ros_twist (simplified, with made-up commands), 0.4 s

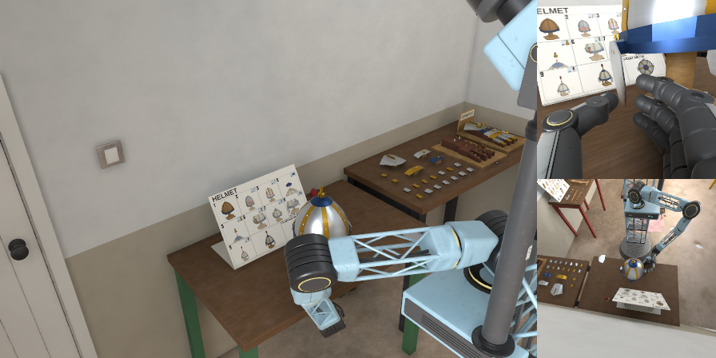R 670 173 61, 93 -35 2, -35 -92 -16, 22, tips 0 -24 176, 30 21 178, 0 22 178, -30 21 178. Base. Camera -408 1005 1200, 73 -48 -49, -57 -82 -6

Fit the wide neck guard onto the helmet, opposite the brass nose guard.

twist: {linear: {x: -0.149, y: -0.040, z: 0.013}, angular: {x: 0.01, y: -0.03, z: 0.01}}
gripper: {position: 0.026}
thumb: {thumb_x: 0.000, thumb_y: -0.005, thumb_z: -0.001}
index: {index_x: 0.000, index_y: 0.007, index_z: 0.000}
middle: {middle_x: 0.000, middle_y: 0.005, middle_z: 0.000}
ring: {ring_x: 0.000, ring_y: 0.004, ring_z: -0.001}
cmd_vel: {linear: {x: 0.000, y: 0.000}, angular: {z: 0.000}}
